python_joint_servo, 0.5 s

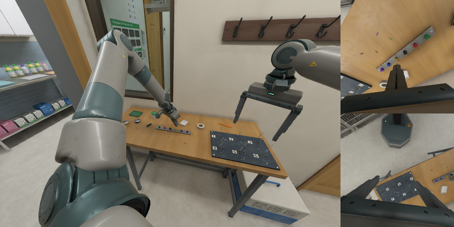R joints 105 1 -81 75 -78 102 -103, 594 99 314, 0 0 -100, 0 100 0, 128. L joints -41 134 -6 106 90 -11 44, 603 534 70, 42 0 -91, 0 100 0, 2. Torso joints 714. Camera 116 69 609, 56 62 -55, 74 -68 0
right.servo_j([1.834, 0.017, -1.415, 1.312, -1.354, 1.787, -1.803])
right.gripper.move(0.128)
left.servo_j([-0.721, 2.335, -0.113, 1.853, 1.579, -0.185, 0.765])
left.gripper.move(0.002)
torso.move(0.714)

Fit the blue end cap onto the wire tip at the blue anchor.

right.servo_j([1.834, 0.018, -1.414, 1.314, -1.354, 1.787, -1.802])
left.servo_j([-0.699, 2.296, -0.080, 1.860, 1.572, -0.242, 0.747])
left.gripper.move(0.000)
